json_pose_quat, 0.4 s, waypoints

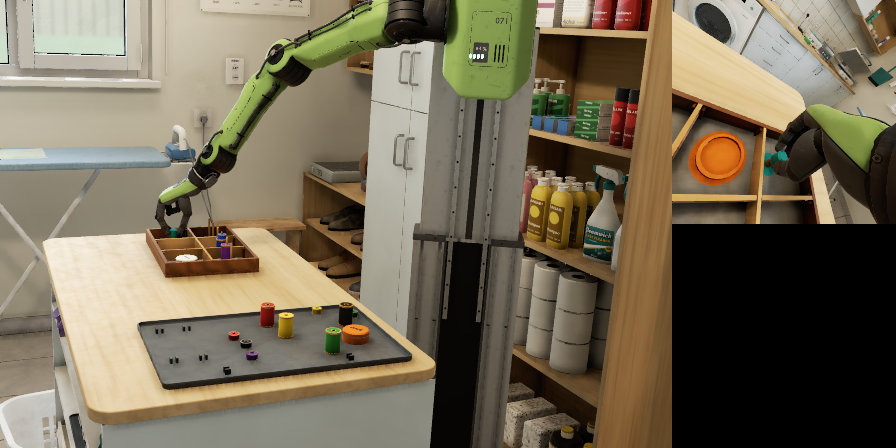R -62 -728 53, -13 -5 -99, 11 -99 4, 12, tips 14 32 124, 24 59 125, 6 59 125, -10 43 56. Base. Camera 1861 -76 574, -96 -12 -24, -14 99 5
{"arm": {"position": [-0.062, -0.728, 0.053], "rotation": [0.024, 0.996, 0.053, -0.067], "gripper": 0.012, "thumb": [0.014, 0.032, 0.124], "index": [0.024, 0.059, 0.125], "middle": [0.006, 0.059, 0.125], "ring": [-0.010, 0.043, 0.056]}, "base": [0.000, 0.000, 0.000]}

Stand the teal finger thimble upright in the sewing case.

{"arm": {"position": [-0.063, -0.728, 0.050], "rotation": [0.025, 0.996, 0.056, -0.068], "gripper": 0.000, "thumb": [0.015, 0.039, 0.122], "index": [0.023, 0.055, 0.124], "middle": [0.006, 0.056, 0.124]}}
